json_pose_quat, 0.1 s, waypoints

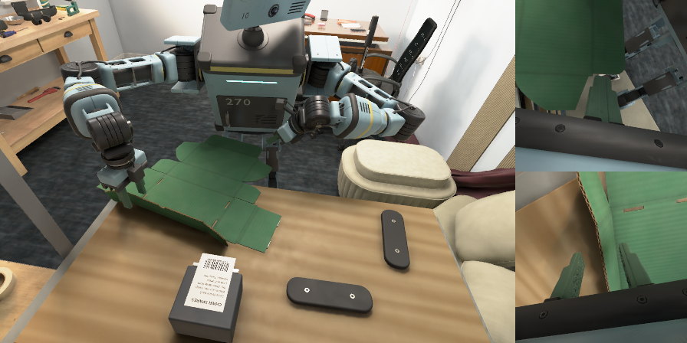R 565 -297 91, 0 -1 -100, -95 32 -1, 46. L 301 72 106, -35 -58 -73, -85 53 -1, 0. Base. Camera 1054 25 627, -75 1 -66, -2 100 3
{"right": {"position": [0.565, -0.297, 0.091], "rotation": [0.000, 0.583, -0.813, 0.004], "gripper": 0.046}, "left": {"position": [0.301, 0.072, 0.106], "rotation": [0.317, 0.450, -0.815, 0.181], "gripper": 0.000}, "base": [0.000, 0.000, 0.000]}

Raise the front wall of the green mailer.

{"right": {"position": [0.559, -0.295, 0.075], "rotation": [0.001, 0.589, -0.808, 0.003]}, "left": {"position": [0.301, 0.071, 0.106], "rotation": [0.315, 0.452, -0.815, 0.181]}}
